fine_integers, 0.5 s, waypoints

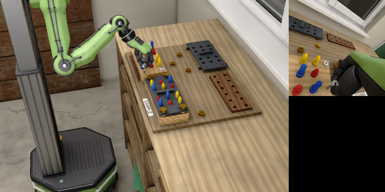R 410 -284 111, 0 0 -100, 85 -53 0, 10, tips 14 31 124, 24 56 125, 6 57 125, -10 41 60. Base. Camera 111 -1752 1060, 16 78 -60, 97 -22 -4
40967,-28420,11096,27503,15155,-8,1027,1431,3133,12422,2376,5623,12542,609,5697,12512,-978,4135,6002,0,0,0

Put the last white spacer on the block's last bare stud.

41221,-28176,10139,27328,15486,-6,0,1384,3643,12280,2337,5488,12492,577,5322,12440,-976,4135,6017,0,0,0
